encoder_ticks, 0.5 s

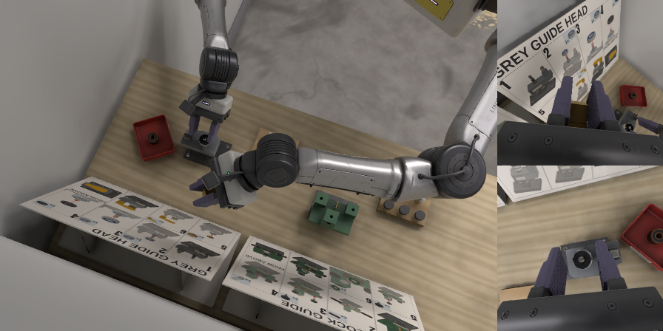R joints 47 34 -55 101 -144 64 32, 617 -139 128, 62 28 -73, 39 -92 -2, 39. L joints 80 19 -71 73 -126 49 27, 750 25 322, 72 -42 -56, -51 -86 0, 22. Torso joints 484. Camera 859 267 1237, -22 -23 -95, -71 71 0
2579,2436,1427,3192,409,2777,2412,39,2959,2263,1235,2875,612,2609,2356,22,484

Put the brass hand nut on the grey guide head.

2597,2445,1422,3182,522,2983,2472,39,2959,2263,1235,2875,612,2609,2356,0,484
